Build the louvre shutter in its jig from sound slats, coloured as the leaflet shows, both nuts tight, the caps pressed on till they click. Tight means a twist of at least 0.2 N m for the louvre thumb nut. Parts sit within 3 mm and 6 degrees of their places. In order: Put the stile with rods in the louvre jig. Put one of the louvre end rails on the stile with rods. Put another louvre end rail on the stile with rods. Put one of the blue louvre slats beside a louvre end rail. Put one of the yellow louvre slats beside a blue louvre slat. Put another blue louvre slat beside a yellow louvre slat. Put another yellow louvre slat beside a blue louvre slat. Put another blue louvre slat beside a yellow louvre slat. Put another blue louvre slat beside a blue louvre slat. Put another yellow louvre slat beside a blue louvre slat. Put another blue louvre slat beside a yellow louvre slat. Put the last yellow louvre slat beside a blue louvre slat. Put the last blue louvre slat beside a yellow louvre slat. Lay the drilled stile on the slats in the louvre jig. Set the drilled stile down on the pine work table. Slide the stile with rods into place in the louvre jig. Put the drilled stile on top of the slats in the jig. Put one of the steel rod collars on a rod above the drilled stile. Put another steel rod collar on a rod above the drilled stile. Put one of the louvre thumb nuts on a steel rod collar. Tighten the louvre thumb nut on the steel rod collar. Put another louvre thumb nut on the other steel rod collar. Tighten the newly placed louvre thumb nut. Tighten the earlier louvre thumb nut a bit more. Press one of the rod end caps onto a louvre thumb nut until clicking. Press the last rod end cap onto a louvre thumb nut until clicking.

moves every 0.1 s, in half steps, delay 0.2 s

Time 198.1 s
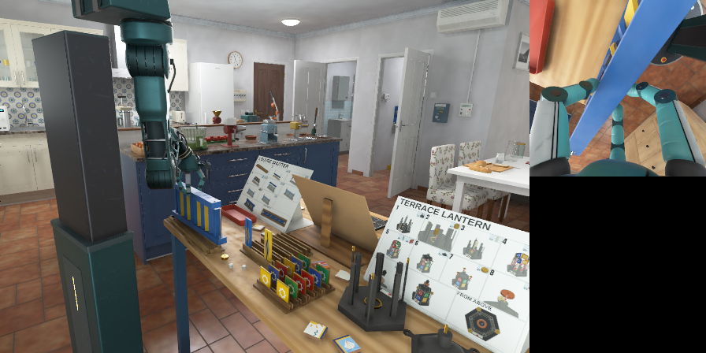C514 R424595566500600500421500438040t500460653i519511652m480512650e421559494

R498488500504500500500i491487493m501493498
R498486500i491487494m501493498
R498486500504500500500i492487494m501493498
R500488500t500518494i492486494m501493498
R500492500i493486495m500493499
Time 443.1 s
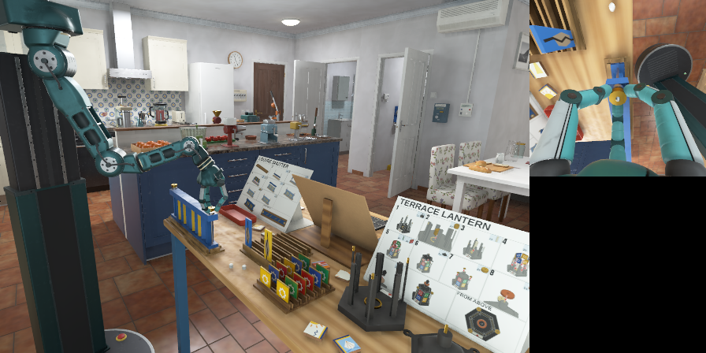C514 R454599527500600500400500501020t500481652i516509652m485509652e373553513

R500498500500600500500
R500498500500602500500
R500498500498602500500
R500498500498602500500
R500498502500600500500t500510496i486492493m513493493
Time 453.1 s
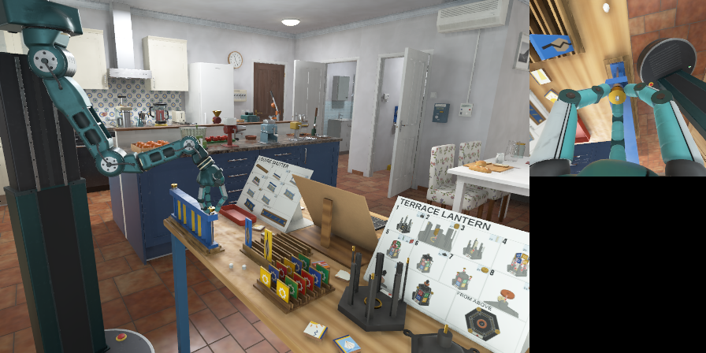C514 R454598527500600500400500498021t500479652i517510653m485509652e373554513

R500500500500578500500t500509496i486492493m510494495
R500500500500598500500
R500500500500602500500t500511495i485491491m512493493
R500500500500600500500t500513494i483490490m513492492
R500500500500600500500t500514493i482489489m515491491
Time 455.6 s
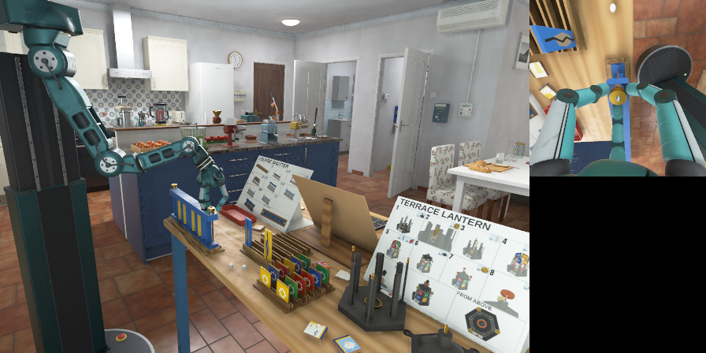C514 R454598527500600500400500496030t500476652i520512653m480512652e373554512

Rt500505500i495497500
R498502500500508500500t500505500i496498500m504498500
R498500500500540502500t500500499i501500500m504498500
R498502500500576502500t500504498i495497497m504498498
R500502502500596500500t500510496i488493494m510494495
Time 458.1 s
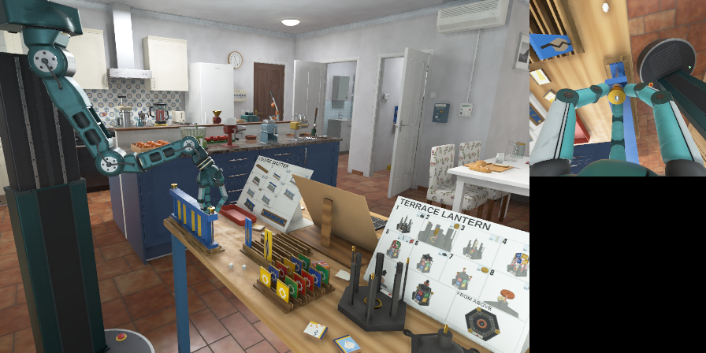C514 R453599527500600500400500498023t500478652i516510653m484509653e373554513

R500498498502578500500
R500498500500598500500t500510496i485491492m514492492
R502498500498602500500t500511495i483490491m516491491
R502498500498602500500t500512494i482490490
R502498498500600500500t500512495
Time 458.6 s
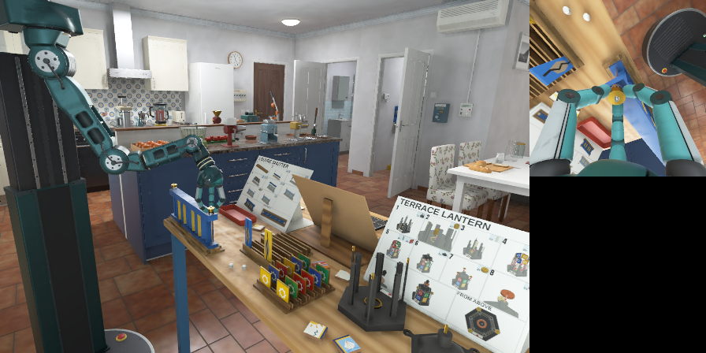C514 R453599527500600500418500557020t500479651i515509652m485508652e377551517

R500498498500600500500
R500498500500602500500t500509496i486492493m513493493
R500498500500602502500t500503499i495497498m504497498
R500498498500588502500t500500499i501500500m499500500
R500498500500518502500t500499500i501501500m499501500
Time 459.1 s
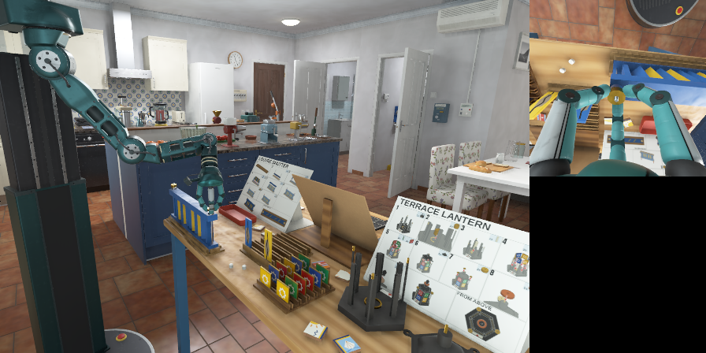C514 R454599527500600500496500600021t500479652i515509652m485509652e390542523

R500500502500444500500t500498500i501501500m499501500
R496500500500406500500t500498500i501501499m499501499
R496500498500398500500
R498500498500398500500
R500500498500400498500t500501500
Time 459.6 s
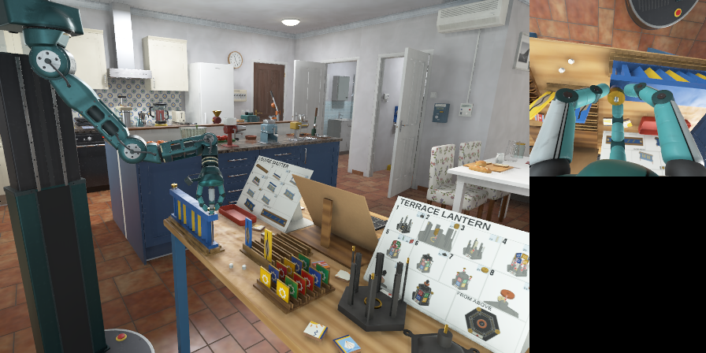C514 R454599527499600500459500591026t500476652i518510652m482510652e385546521

R500500500500400498500t500503500
R500500500500398498500
R500500500500398500500t500501500i502501500m498501500
R500500500502406500500
R500500498502442498500m498501501
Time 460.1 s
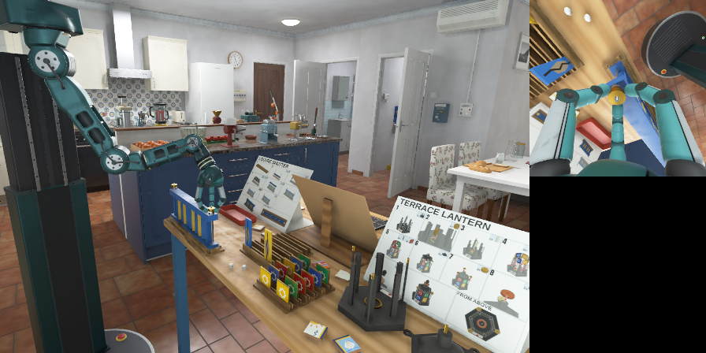C514 R454599527499600500403499523026t500478652i518511652m482510651e374553514

R500500498500478498500
R500500500500496500500t500499500
R500500500
Rt500499501
Rt500501501i498499501m502499500
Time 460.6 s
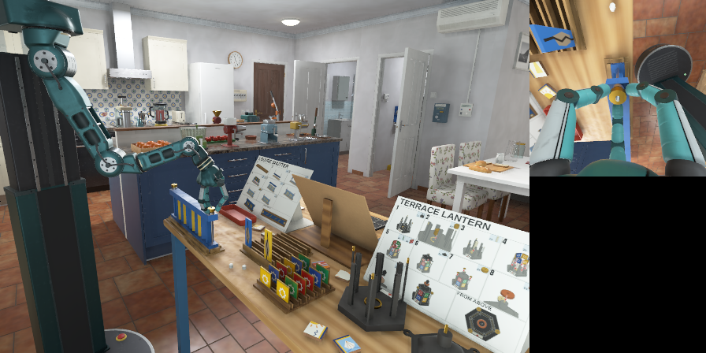C514 R454599527500600500400500496029t500477652i520511652m480512652e373554512

Rt500504500i497498500m504498500
R498502498t500505500i496498500m504498500
R500502500500502500500t500505500i495497500m504497500
R500502500500508500500t500499500i499500500m505497500
R498502500500540500500t500504498i496497498m505497498
R498502500500576502500t500509496i489493494m511494494
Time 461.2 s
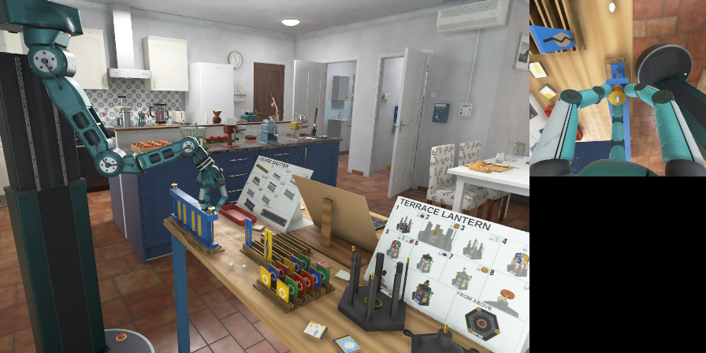C514 R454599527500600500400500498023t500480653i517510653m483510653e373554513

R500502500500596500500t500514493i485491491m514492491
R502500500498602500500t500515493i484491491m515491491
R502500500498602500500t500515493m515491491
R502498500500602500500i485491491
R500498500500600500500i485490491m515491491
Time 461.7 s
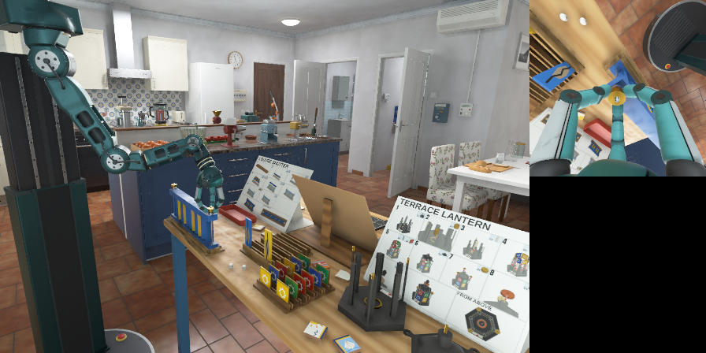C514 R453599527500600500424500565020t500480652i515509652m485509652e379550518

R502500500500600500500t500511496i488493494m512493494
R502500500500600502500t500504498i496497498m504498498
R500498498500588502500t500499500i501500500m499500500
R498498500500518502500t500499500i501501500m499501500
R500500500500444500500t500498500i501501500m499501500
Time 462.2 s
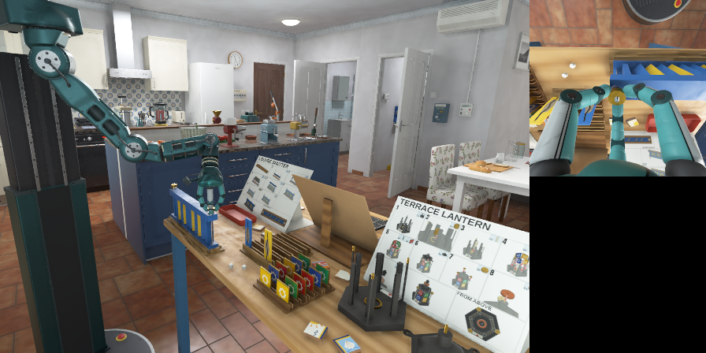C514 R454599527500600500504500600021t500480652i516509652m484509652e393539523

R498500500500406500500t500498500i502501500m499501500
R496498500500398500500
R498498498500398498500
R500500498500400498500t500503500i498499500
R502502498500400498500t500506500i496498500
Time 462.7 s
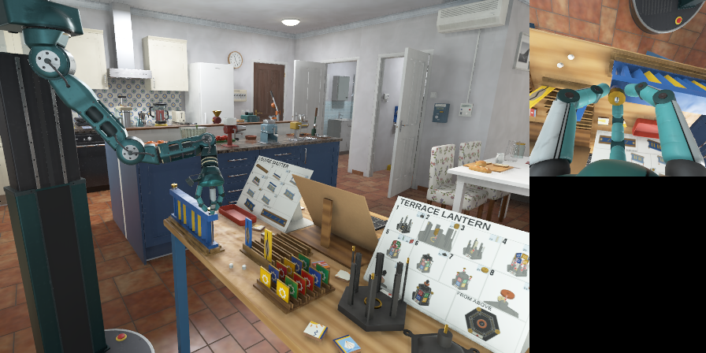C514 R453599527499600500451500587027t500477653i519511652m482511653e382548520

R500500500500400500500
R498500500500400500500t500501500i499500500
R500500502502406498500t500506497i494497497m507496497
R500500502502440498500t500512494i488493493m514492493
R500500500500484500500t500516492i483490490m517490490
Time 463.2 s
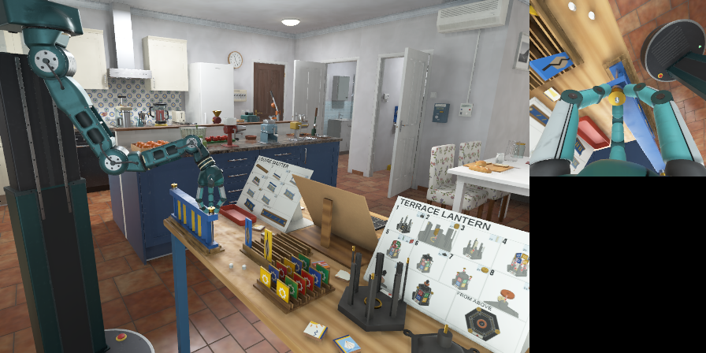C514 R454599527499600499401500515024t500479653i517510653m482510652e373553513

R498500502500536500500t500513494i487492493m514492493
R498500502500578500500t500510496i490494495m511493495
R498498502500598500500t500510495m512493494
R500498502500602500500t500512495i488493494m514492493
R500500502500602500500t500513494i486492492m516491492
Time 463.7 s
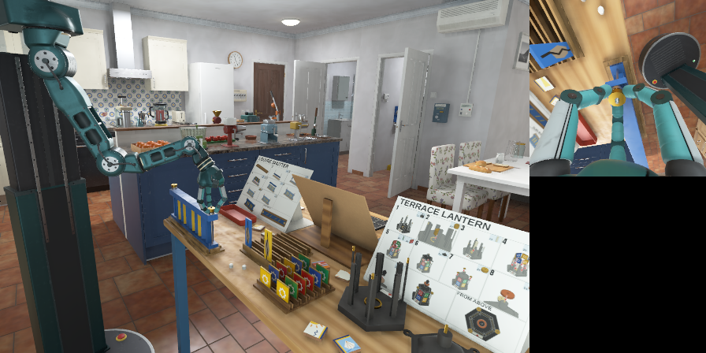C514 R454599527500600500405500533021t500481652i515509651m483510652e375552516

R500498502498602500500t500514493i485491491m516490491
R500498500498604502500m516490491
R502498500498604502500t500510495i489493494m512492493
R502498500500602500500t500503499i496498498m504497498
R500498500498588500500t500499500i501500500m499500500
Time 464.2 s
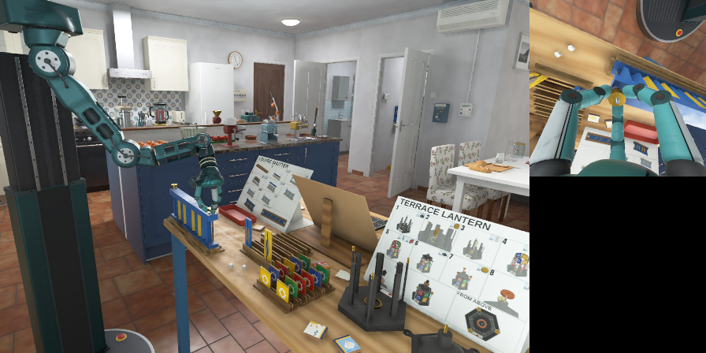C514 R454599527500600501469499595020t500481652i515509651m483510652e387544522

R500498498498520502500t500499500i501501500
R500498498500446502500t500498500i501501500m499501500
R498500498500408500500t500498500i501501500m498501500
R498500500500400500500
R498500500500398500500
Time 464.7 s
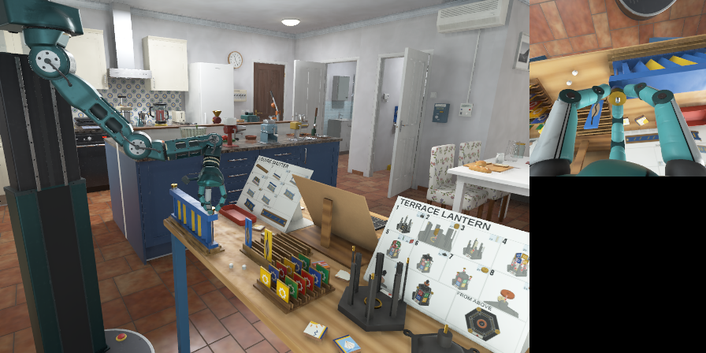C514 R454599527500600501485499599025t500478652i517510652m482511652e387544522

R500500498500400500500
R500500498500400498500
R500500498500400498500i501501500
R498500498500400498500t500499500
R498500498500406498500
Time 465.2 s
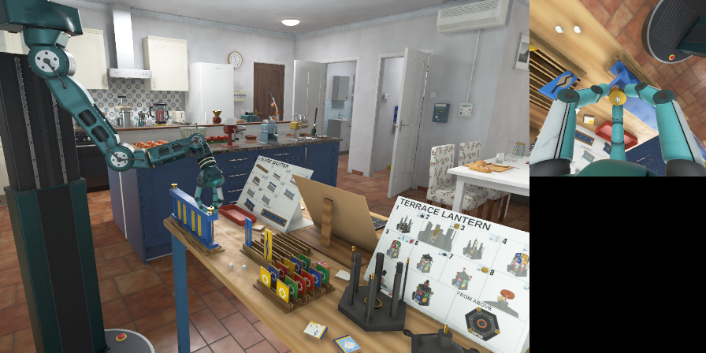C514 R454599527500600500412499548028t500477652i518510652m480511652e375552516

R500500498500440498500i501501500
R500500498500476500500
R500500500m499500500
hold
hold
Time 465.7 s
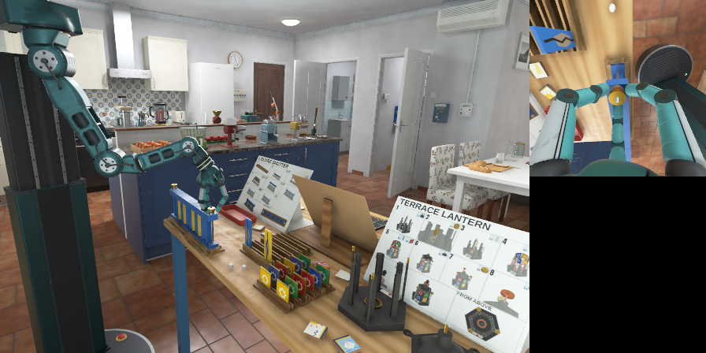C514 R454599527500600500400500496029t500476652i520511652m480511652e373554512

Ri501500500
Rt500505500i497498500m504498500
R500502502500502500500
R500502502t500505500m504498500
Rt500499499i496498500m504498500
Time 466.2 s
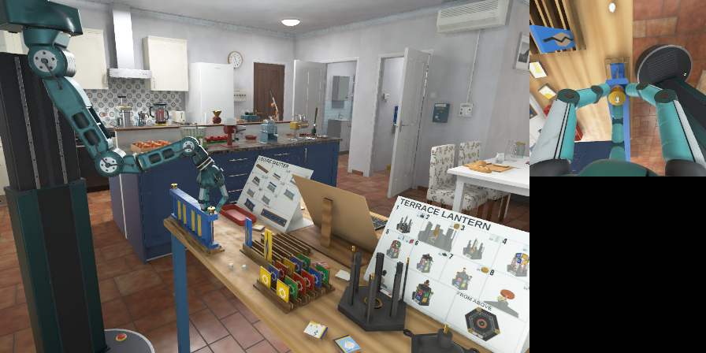C514 R454599527500600500400500497025t500479653i518510652m482510652e373554512

R498500500500522500500t500501499i500500501m501500500
R498502500500560500500t500507497i494496497m506496497
R500500500500588500500t500513495i488493493m512493493
R500500502500600500500t500516493i483490489m517490490
R500500502500602500500
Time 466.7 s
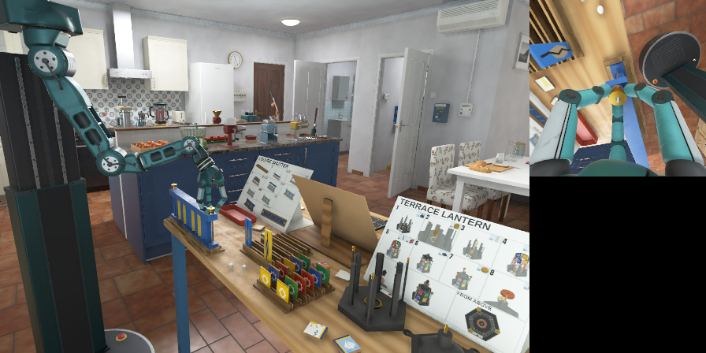C514 R454599527500600500406500533021t500480652i517510652m484509652e374553515

R500498502500602500500i484490491m516491491
R500498502500602502500
R500498502498600502500i485491492
R500498502498600502500t500507497i492495496m508495496
R500498502500600502500t500499500i499500500m501500500
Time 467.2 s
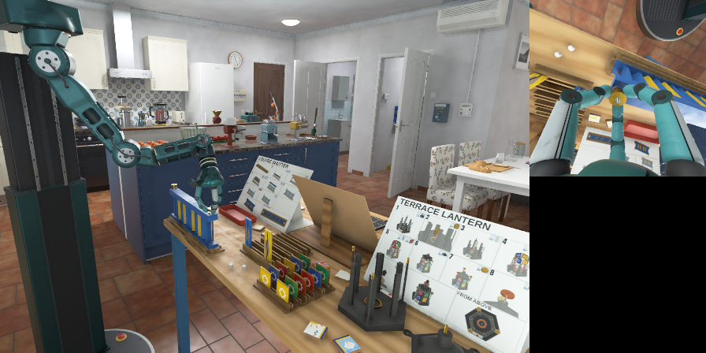C514 R454599527500600500469500595020t500481652i516509652m484509652e386545522

Ri501500500m499500500
R500498502500480500500t500499500i501501500m499501500
R498500502500420500500t500499499i501501499m498501499
R496500500500400500500t500498500i502501500m498501500
R498498498500398500500i501501500
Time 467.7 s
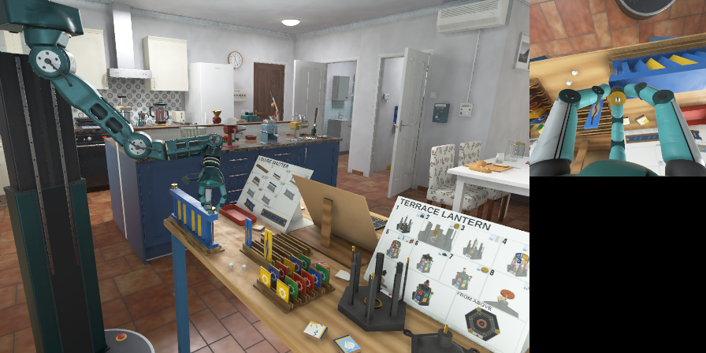C514 R454599528500600500486500599025t500478652i518510652m483510652e389543523

R500498498500400500500
R500500498500400500500t500504500i497498500m503498500
R500502500500400498500t500505500i497498501
R500502500500400498500t500505500m504498500
R498500498500400500500t500499500i501500500m504498500
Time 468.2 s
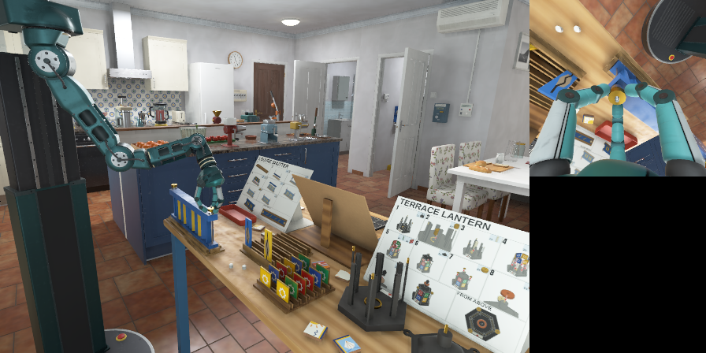C514 R454599528499600500413499549024t500479653i518510652m483510652e376552517

R500500498500422500500t500502499i497498499m501500500
R502500498500460498500t500508497i491495496m507496497
R500500500502510500500t500513494i485491492m513493492
R498500500502560500500t500513494i483490491m515491491
R500500500500590500500t500513494
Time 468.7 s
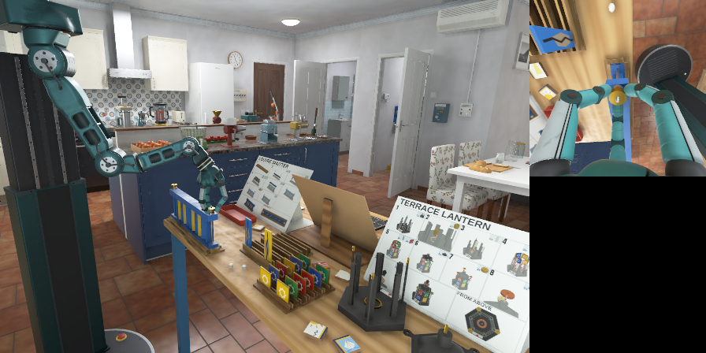C514 R454599527500600500400500502021t500481652i517510653m484509652e373554513

R500500502498600500500i483490491m515491491
R500500502498600500500t500514493i482490490m516491490
R500500500500602500500
R500498500500602500500
R500498500500600500500
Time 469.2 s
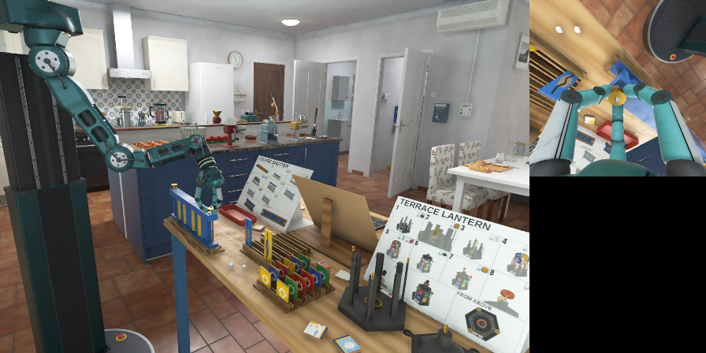C514 R454599527500600500437500578020t500481652i516509652m485509652e380549519

R500498500500600502500t500507497i491495496m508495496
R500498500500602502500t500501500i500500501m500500501
R500498500500558500500t500499500i501500500m499500500
R500500500500478500500t500499500i501501500m499501500
R498500500500420500500t500498499i501501499m499501499
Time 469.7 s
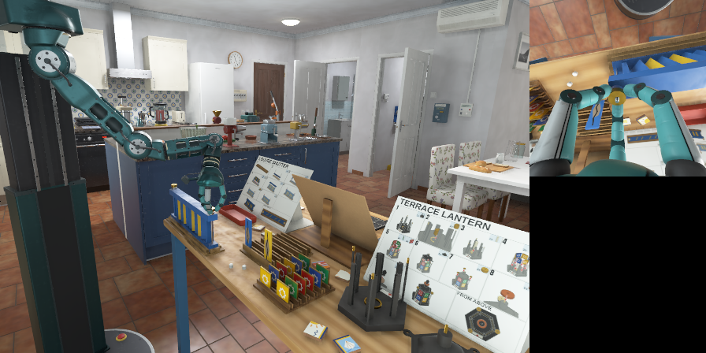C514 R454599527500600500513500599023t500479653i517510653m483510653e393539523

R498498500500400500500t500498499i502501499m498501499
R498500500500398500500
R500500500500400500500t500499500
R500500498500400498500i501501500m499501500
R500500498500400498500m498501501
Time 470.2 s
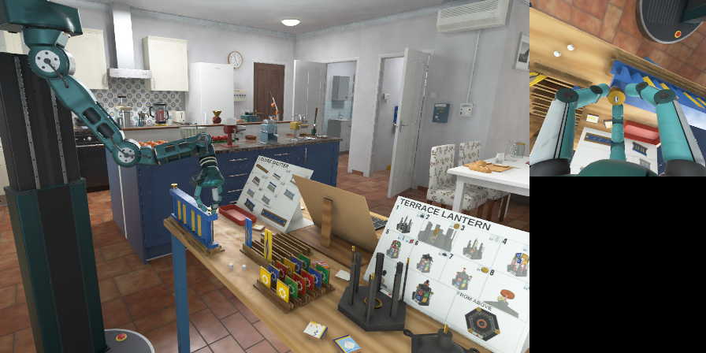C514 R454599528499600500436499577028t500477652i519511652m482511651e381549519

R498502498500400498500
R500500500500400500500
R500500498500422500500
R502498498502460498500
hold
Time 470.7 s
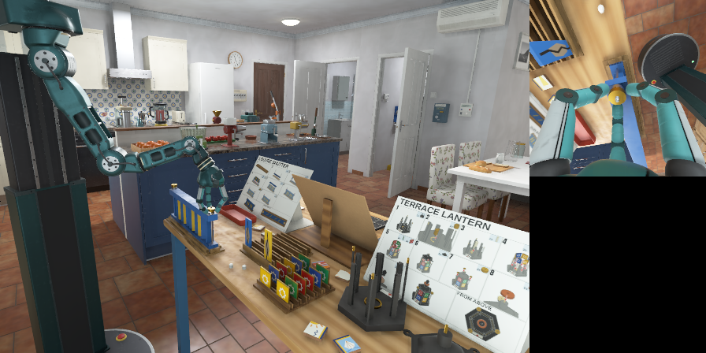C514 R454599527500600499400500501030t500477652i520512652m480512652e373553513

hold
hold
R498502500t500504500i497498500m504498500
hold
R498502500t500504500i497498500m504498500
R500502500500508500500t500499500i501500500m504498500
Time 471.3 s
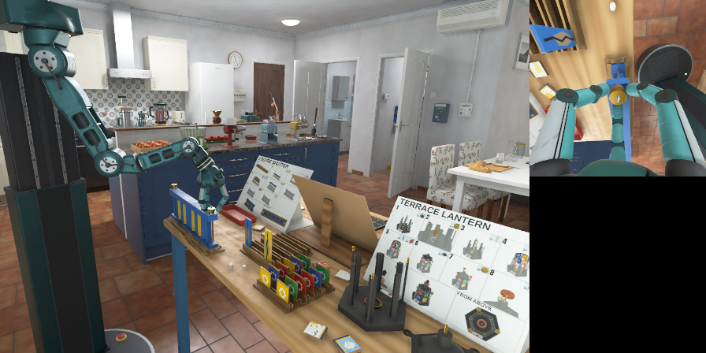C514 R454599527500600500400500497027t500478652i519511652m481511652e373554512

R498502500500542502500m504498500
R498500500500578502500t500503499i496498498m504498498
R500500500498596500500t500510497i490494496m509495495
R502500500498600500500t500515494i484491492m514492491
R502500500498600500500t500515493i485491492m516491490
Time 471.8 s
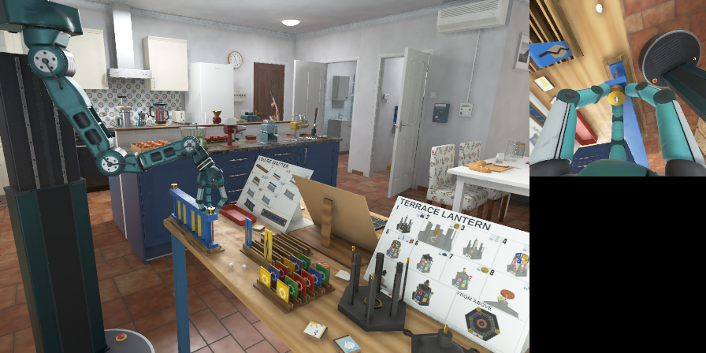C514 R453599527499600501406499534023t500478652i517510651m485509653e375552516

R502498500500600500500t500515493
R502498498500602500500
R502498498500602500500t500511496i490494495m511493494
R502498498500600500500t500504498i496498498m504497498
R500498498500586502500t500499500i501500500m499500500
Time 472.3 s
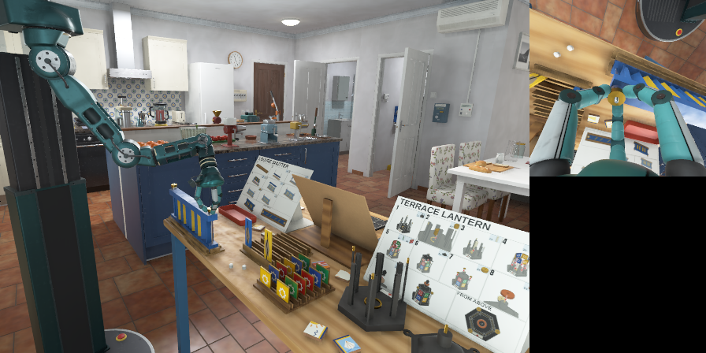C514 R453599527500600501469500595020t500480652i515509651m485508652e387544522

R500498498500520502500t500499500
R500500500500446500500t500498500i501501500m499501500
R498500500500406500500t500498500i501501500m498501500
R496500500500398500500
R498500498500398500500i500500499m499500499
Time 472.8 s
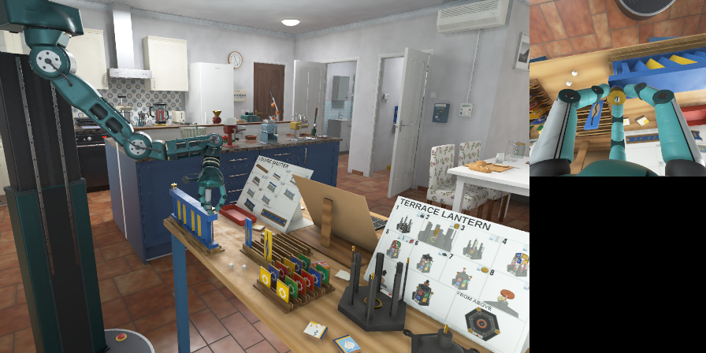C514 R454599528500600500486500599025t500477653i518510652m483510652e388544522

R500500498500398500500t500503500i499500501m499500500
R502500500500400498500t500505500i498499501
R500500500502400498500t500505500
R498500500502400498500t500501500i499500500m501500500
R498500500500406498500t500506497i493496497m507496497
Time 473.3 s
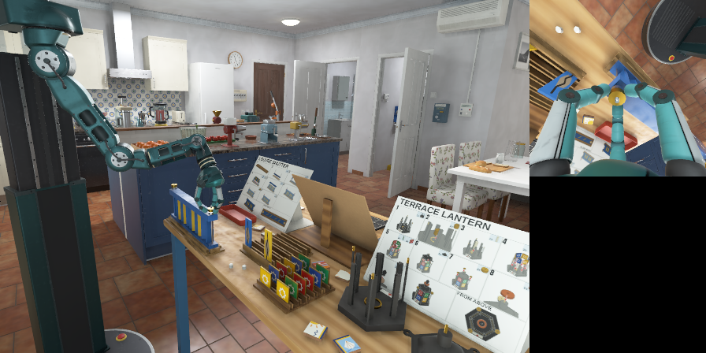C514 R454599527499600500413500549025t500479653i518510652m481511652e375552516

R500500500500440498500t500511494i487493493m514492493
R502500500500484500500t500514493i484491490m516491491
R500500500500538500500t500511495i488493493m512493494
R500498500500578500500t500509496i491495495m509495496
R500498500500596500500
